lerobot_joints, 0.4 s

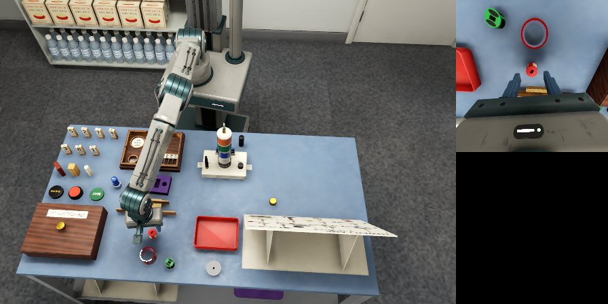R joints -13 66 -24 49 24 69 -25, 754 44 62, 0 0 -100, 32 -95 0, 48. Torso joints 469. Base. Camera 1119 402 1234, -52 -12 -84, -23 97 0
{"j1.pos": -12.9, "j2.pos": 66.2, "j3.pos": -24.1, "j4.pos": 48.9, "j5.pos": 23.8, "j6.pos": 68.7, "j7.pos": -24.9, "grip.pos": 44, "t1.pos": 469.2, "forward.pos": 0.0, "left.pos": 0.0, "turn_left.pos": 0.0}

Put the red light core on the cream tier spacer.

{"j1.pos": -12.8, "j2.pos": 67.8, "j3.pos": -23.7, "j4.pos": 49.1, "j5.pos": 23.9, "j6.pos": 66.8, "j7.pos": -25.0, "grip.pos": 44, "t1.pos": 469.2, "forward.pos": 0.1, "left.pos": 0.1, "turn_left.pos": 0.0}
